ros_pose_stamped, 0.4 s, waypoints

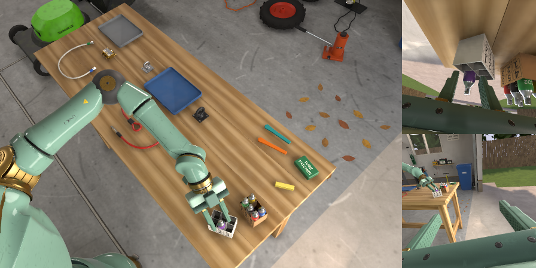R 458 -450 223, 63 76 -14, 77 -62 13, 110. L 593 193 69, 36 -57 -74, 85 53 0, 38. Camera 617 -77 971, -8 53 -84, 100 3 -8
right_pose: {position: {x: 0.4582, y: -0.4503, z: 0.2232}, orientation: {x: -0.662, y: -0.367, z: -0.610, w: 0.237}}
right_gripper: {position: 0.1100}
left_pose: {position: {x: 0.5925, y: 0.1935, z: 0.0688}, orientation: {x: 0.450, y: 0.816, z: -0.175, w: 0.317}}
left_gripper: {position: 0.0379}

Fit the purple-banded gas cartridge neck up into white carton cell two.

right_pose: {position: {x: 0.4585, y: -0.4503, z: 0.2232}, orientation: {x: -0.661, y: -0.367, z: -0.610, w: 0.236}}
left_pose: {position: {x: 0.5908, y: 0.1974, z: 0.0774}, orientation: {x: 0.450, y: 0.817, z: -0.175, w: 0.316}}
left_gripper: {position: 0.0595}
